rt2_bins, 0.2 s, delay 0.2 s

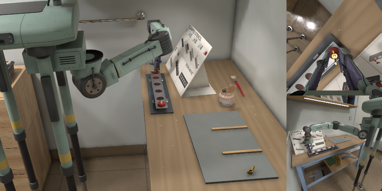R 576 518 66, 0 0 -100, 80 60 0, 27. Base. Camera 307 -1112 809, 10 87 -49, 99 -14 -4

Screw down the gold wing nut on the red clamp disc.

0 128 128 128 128 128 128 210 128 128 128
